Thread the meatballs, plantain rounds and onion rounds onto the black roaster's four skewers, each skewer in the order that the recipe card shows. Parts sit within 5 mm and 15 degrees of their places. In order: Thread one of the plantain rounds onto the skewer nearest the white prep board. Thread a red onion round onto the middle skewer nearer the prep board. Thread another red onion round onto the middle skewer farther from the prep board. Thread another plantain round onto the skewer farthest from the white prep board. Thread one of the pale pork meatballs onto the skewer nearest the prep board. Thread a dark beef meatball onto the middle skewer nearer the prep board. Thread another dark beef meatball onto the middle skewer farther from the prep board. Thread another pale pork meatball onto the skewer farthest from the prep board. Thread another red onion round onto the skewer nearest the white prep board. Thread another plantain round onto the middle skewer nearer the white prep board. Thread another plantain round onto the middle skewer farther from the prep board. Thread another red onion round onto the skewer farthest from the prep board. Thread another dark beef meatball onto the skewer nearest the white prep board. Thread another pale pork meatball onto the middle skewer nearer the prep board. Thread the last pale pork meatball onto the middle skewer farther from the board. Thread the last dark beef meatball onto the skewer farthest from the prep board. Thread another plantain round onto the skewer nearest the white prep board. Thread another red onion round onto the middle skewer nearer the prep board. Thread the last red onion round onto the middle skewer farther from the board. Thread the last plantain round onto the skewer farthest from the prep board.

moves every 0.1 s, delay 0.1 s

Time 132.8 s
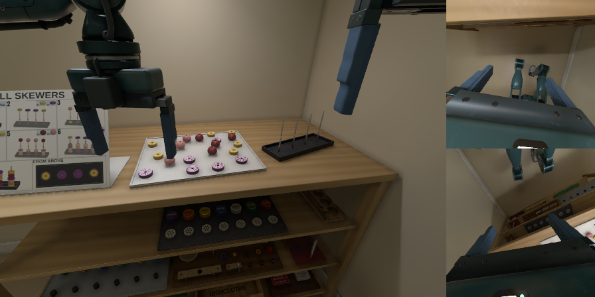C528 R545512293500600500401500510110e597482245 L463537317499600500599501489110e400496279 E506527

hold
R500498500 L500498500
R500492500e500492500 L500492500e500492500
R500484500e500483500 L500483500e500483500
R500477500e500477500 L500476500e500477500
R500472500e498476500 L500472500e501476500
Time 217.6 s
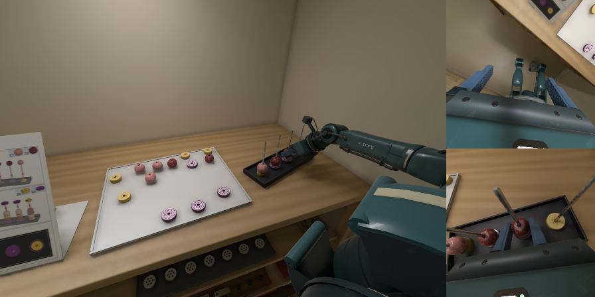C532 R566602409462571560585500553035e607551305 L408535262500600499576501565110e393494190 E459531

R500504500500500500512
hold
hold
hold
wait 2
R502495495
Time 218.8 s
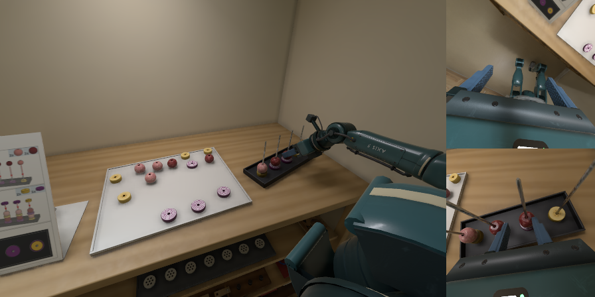C532 R566596401462570560585500553047e611553297 L408535262500600499576501565110e393494190 E459531

R467472463499498500500
R462475464
R456480467499497500500e501497499
R451484471500496500500e497498509
R447488476500495500500e494497518
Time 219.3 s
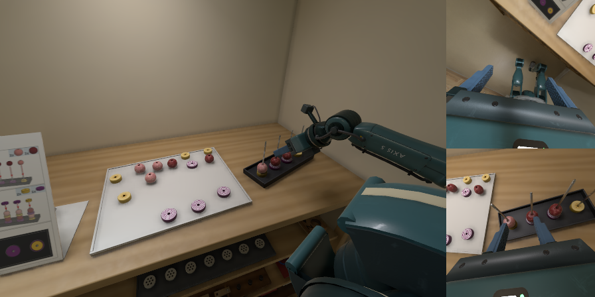C532 R549582383462571559584500554053e613553289 L408535262500600499576501565110e393494190 E459531

R446491481500496501500
R444494487500496501500
R444496491499495500500
R443497495499495500500
R442499498500495500500
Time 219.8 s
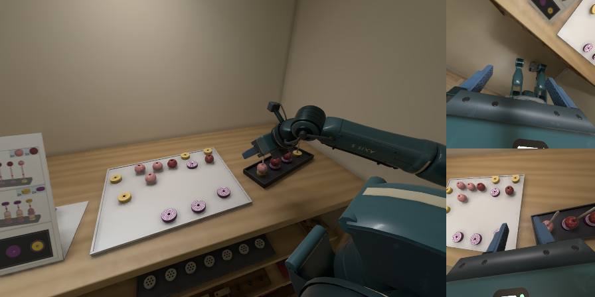C532 R521578374457571556580500561053e608549304 L408535262500600499576501565110e393494190 E459531

R442501501500495500500
R443502502500495500500
R443504503500496500500
R444507503500496500500
R444509503500496500500
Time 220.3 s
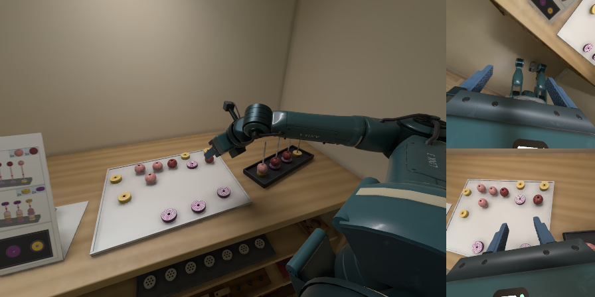C532 R491579375453571552574500567053e589542327 L408535262500600499576501565110e393494190 E459531

R444511503501497500500e450492528
R445514504501497500500e448494524
R446516504e450496519
R448520504500498501500
R449521505
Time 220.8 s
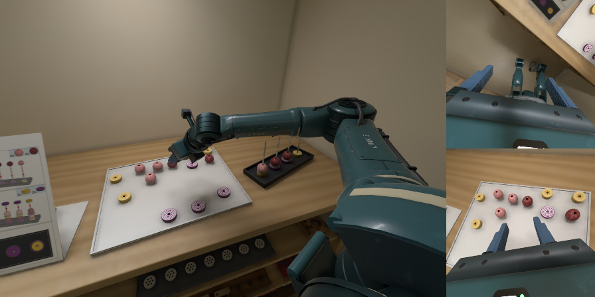C532 R461585377450571550571500571053e563538341 L408535262500600499576501565110e393493190 E459531

R451522505
R455521505
R466516505
R479509504501500500500
R491503503
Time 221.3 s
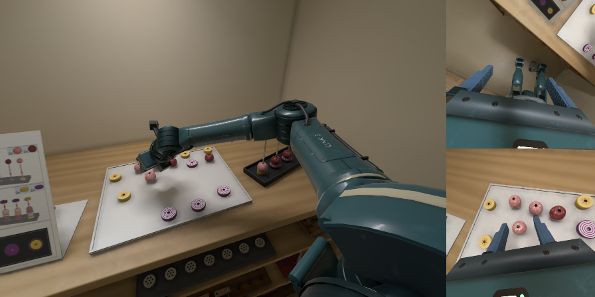C532 R438594379449571549570501572053e539541345 L408534262500600499576501565110e394493190 E459531

hold
R500500500
hold
R500501500
R500504499
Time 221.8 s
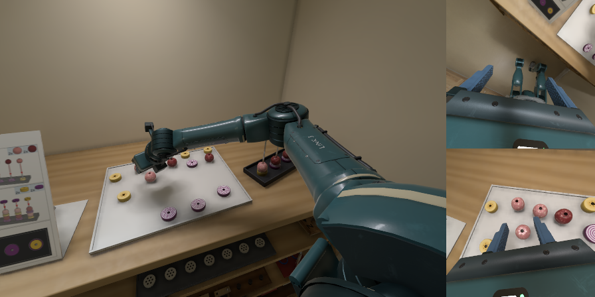C532 R435595379449570550570500572053e536542345 L408534262500600499576501565110e393493190 E459531

R501509498
R501518498
R501523499
R500521499
R500514499
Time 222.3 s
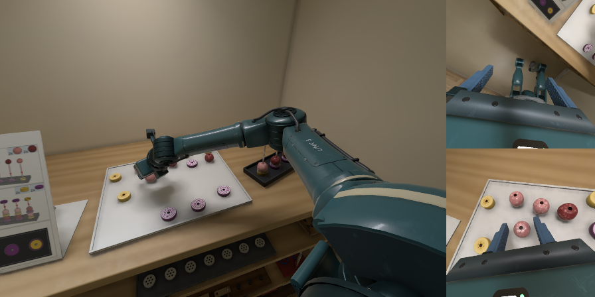C532 R435602379449571550570500571053e536545345 L408534262500600499576501565110e393493190 E459531

R500508500
hold
hold
R500500500500500500495
hold
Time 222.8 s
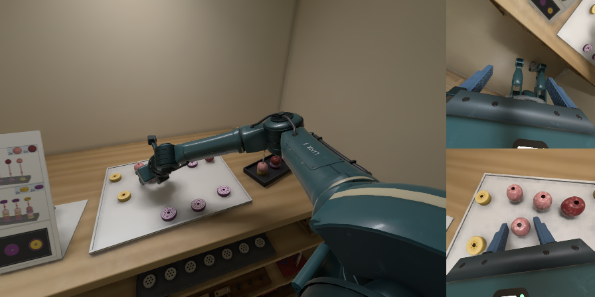C532 R435606379449570550570500572053e535547345 L408534262500600499576501565110e393493190 E459531

hold
R500500500500500500495
hold
R500500500500500500495
hold
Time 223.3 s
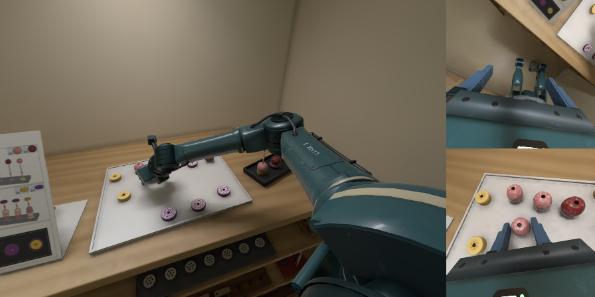C532 R435606379449570550570500572043e535547345 L408534262500600499576501565110e393493190 E459531

R500500500500500500495
hold
hold
R500500500500500500495
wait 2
R502493500500500500505
R506485501
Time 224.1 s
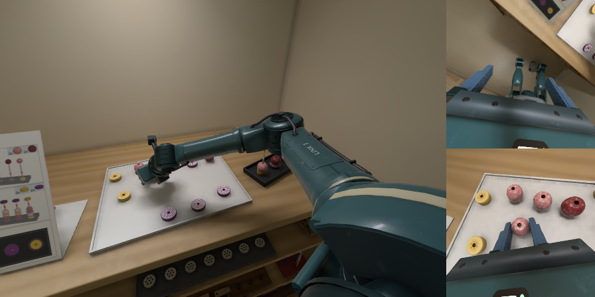C532 R435606379449570550570500572035e535547345 L408534262500600499576501565110e393493190 E459531

R518475504
R532471507e534482500 Le500500499
R545472510499501500500
R551477511
R553481512499502500500
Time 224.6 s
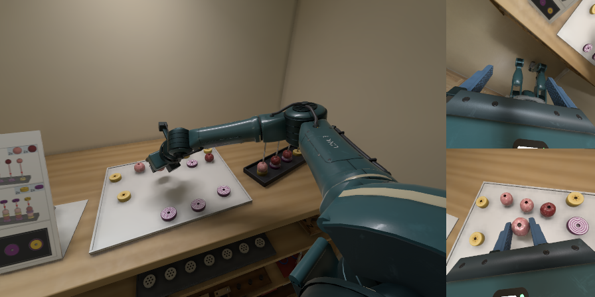C532 R447594381449570550570500571035e548541344 L408534262500600499576501565110e393493190 E459531

R553482512500503500500
R554483512500504500500
R555483512500504500500
R555483512500504499500
R555483513500505499500
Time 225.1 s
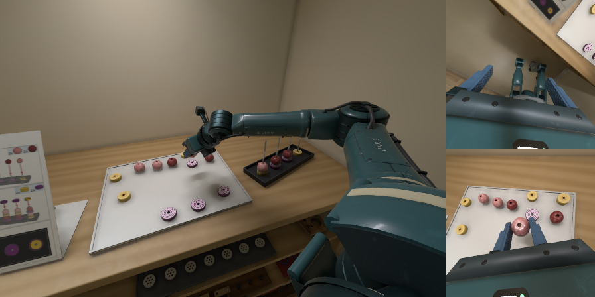C532 R475585387452570552574500568035e574540337 L408534262500600499576501565110e393493190 E459531

R554484512500505500500
R554485512500505500500
R556484513500506500500
R556485513500506500500
R556486513500506500500
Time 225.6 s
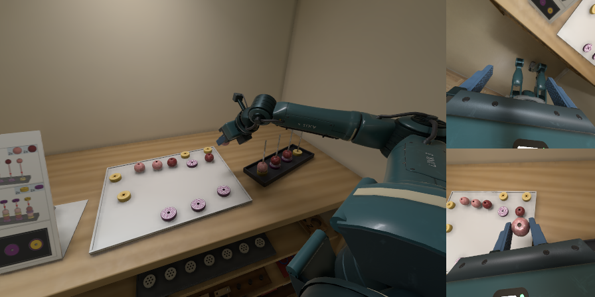C532 R504576393457571556579500561035e592542324 L408534262500600499576501565110e393493190 E459531

R555486513500505500500
R555486513500505500500e517510478
R555488512500505500500e514512479
R555489513500505500500
R556491513500505500500
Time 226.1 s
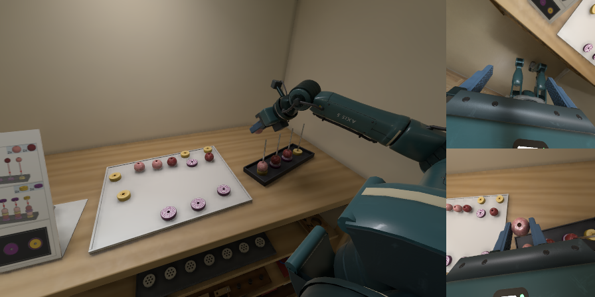C532 R534568399462571560585500553035e603546311 L408533262500600499576501565110e394493190 E459531

R558495513500504499500
R557496513500503499500
R557499513500503499500e505506490
R556502513e503507493
R555504515e501504497
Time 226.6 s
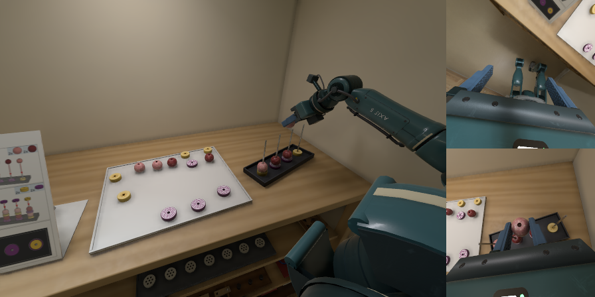C532 R563566405466571562588500548035e607550304 L408534262500600499576501565110e393493190 E459531

R550505515500501500500e499500502
R537503513e497500506
R523501510
R510500506
hold
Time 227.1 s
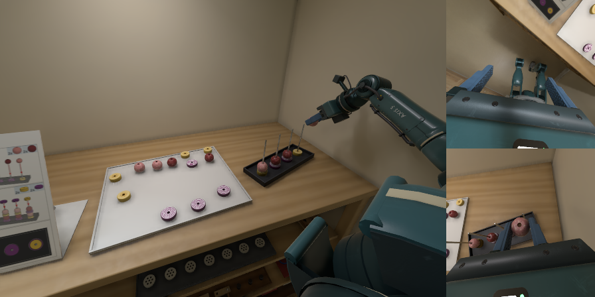C532 R585568411466571562588501547035e607550305 L408534262500600499576501565110e393493190 E459531

hold
hold
R497501506
R494501512
R490502518
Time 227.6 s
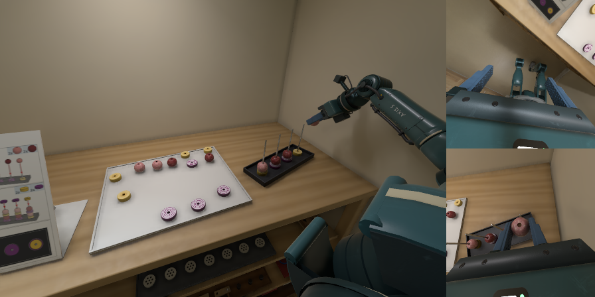C532 R585568413467571562588500547035e606550306 L408534262500600499576501565110e393493190 E459531

R489502519
R492503514
R496505507
R499507502
R499510500
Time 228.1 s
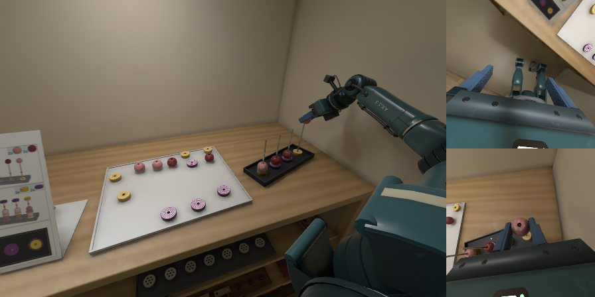C532 R581570420467571562588500547035e603547312 L408534262500600499576501565110e393493190 E459531

R500515500
R500521500
R500528500
R500535499
R501540499
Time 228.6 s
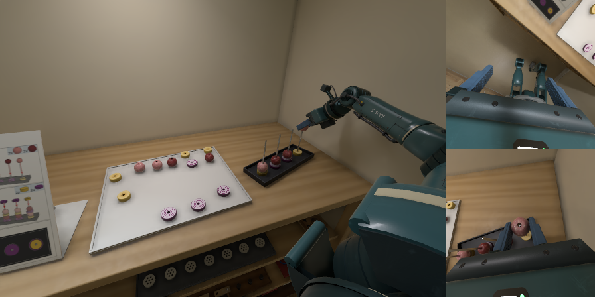C532 R581579420467571562588500547035e603547311 L408534262500600499576501565110e393493190 E459531

R501542499
R501537500
R500530500e497504503
R500520499
R500513499
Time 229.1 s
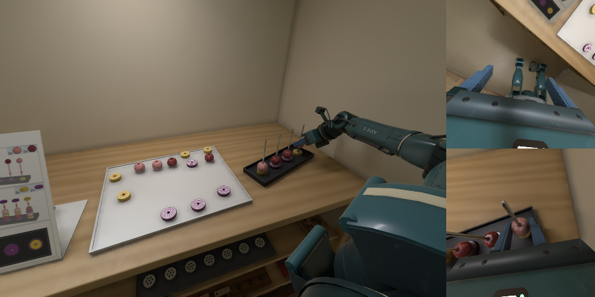C532 R581598420467571562588500547035e603548312 L408534262500600499576501565110e393493190 E459531

R500508499
R500505500500500500512
hold
hold
hold
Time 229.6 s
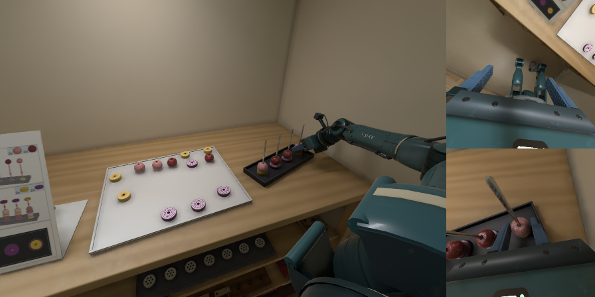C532 R581602420467570563588500547045e603549312 L408534262500600499576501565110e393493190 E459531

hold
hold
R502495496
R502490489
R500485476
R494482466500499500511
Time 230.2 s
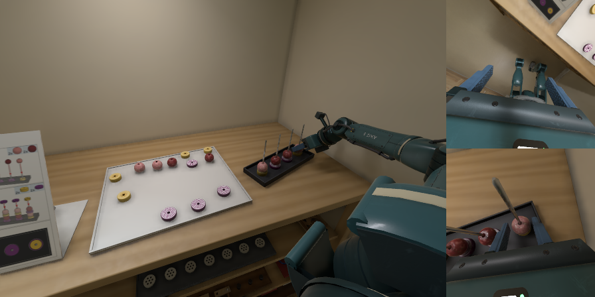C532 R582600418467570563588500547047e604549310 L408534262500600499576501565110e393493190 E459531

R483485459500497500500
R471491457499494500500e514505468
R463496459499491500500e510505474
R458497461500488501500e507504480
R455499462500485501500e504502487
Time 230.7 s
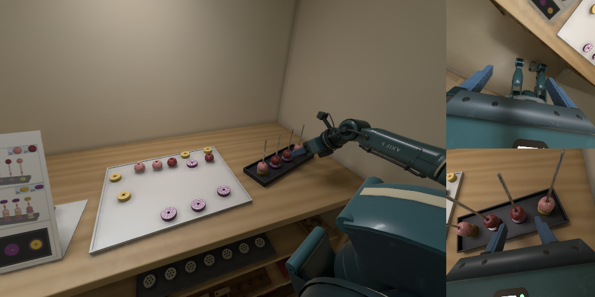C532 R571594398463571560585499553058e612552293 L408534262500600499576501565110e393493190 E459531

R453499464500483501500e502503492
R451500464499481501500e501503496
R452501466499481500500e500500501
R451501468499482500500e498498507
R449500471500483500500e497498511
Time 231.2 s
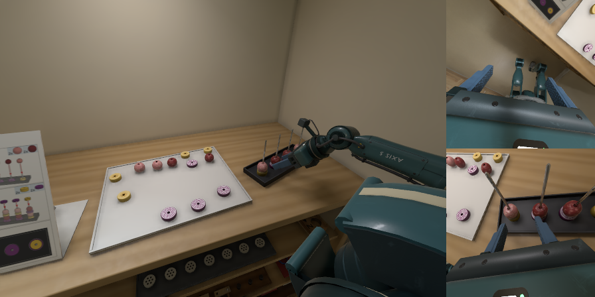C532 R548594380447571547566500575058e613552289 L408534262500600499576501565110e393493190 E459531

R448500474500485501500e495497516
R448500478500487501500e492494523
R448500480500489500500e489492528
R449500482500492500500e486494530
R451500485
